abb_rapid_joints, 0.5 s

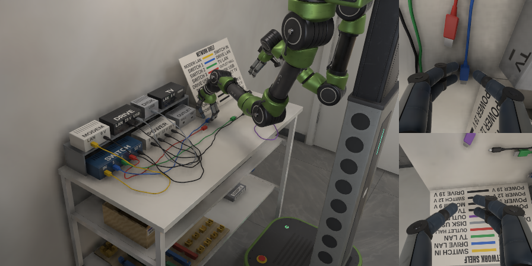R joints -3 -4 128 -42 -97 -94, 497 -278 970, 44 0 -90, -1 100 0, 25, tips 0 -21 146, 12 20 146, -12 21 147. L joints -26 15 81 -17 -59 -146, 583 -2 808, 0 -8 -100, 100 5 0, 24, tips 0 21 146, 12 -20 147, -12 -20 147. Torso joints 642. Base. Camera -380 1452 1764, 49 -71 -51, -81 -58 3
T_ROB_R: MoveAbsJ [-2.7,-3.8,128.5,-41.6,-97.4,-93.9], vmax, fine, tool0;
T_ROB_R: g_MoveTo 24.7;
T_ROB_R: Set_thumb [0.0,-21.3,145.6];
T_ROB_R: Set_index [11.5,20.5,146.5];
T_ROB_R: Set_middle [-11.5,20.5,146.7];
T_ROB_L: MoveAbsJ [-25.8,15.0,81.3,-17.0,-59.5,-146.0], vmax, fine, tool0;
T_ROB_L: g_MoveTo 23.6;
T_ROB_L: Set_thumb [0.0,20.9,145.6];
T_ROB_L: Set_index [11.5,-19.6,147.0];
T_ROB_L: Set_middle [-11.5,-20.1,147.1];
Set_torso [642.0];
Set_base [0.0,0.0,0.0];

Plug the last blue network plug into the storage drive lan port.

T_ROB_R: MoveAbsJ [-2.7,-3.7,128.2,-41.6,-97.4,-93.9], vmax, fine, tool0;
T_ROB_R: g_MoveTo 24.9;
T_ROB_R: Set_thumb [0.0,-21.0,145.7];
T_ROB_R: Set_middle [-11.5,20.3,146.7];
T_ROB_L: MoveAbsJ [-25.7,15.2,78.7,-17.4,-57.1,-145.3], vmax, fine, tool0;
T_ROB_L: g_MoveTo 0.0;
T_ROB_L: Set_thumb [0.0,12.2,145.6];
T_ROB_L: Set_index [11.5,-10.8,146.7];
T_ROB_L: Set_middle [-11.5,-10.1,147.2];
Set_base [0.2,0.1,0.0];
